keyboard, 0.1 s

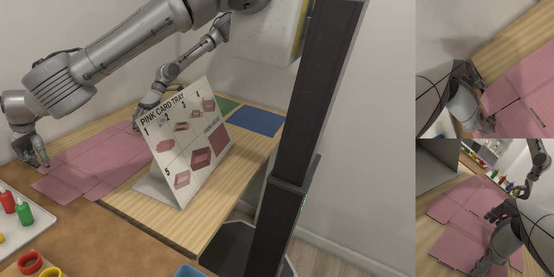R -204 604 1020, -8 98 -15, -48 -17 -86, 104, tips 9 -10 133, 25 112 135, 7 113 135, -11 113 131. L -509 607 727, 37 90 -21, 78 -43 -45, 42, tips 12 -11 130, 16 -91 132, 7 -47 80, -11 -43 71. Base. Camera 630, 4 54 84, 100 -7 0

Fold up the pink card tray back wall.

R> f1 L> f3
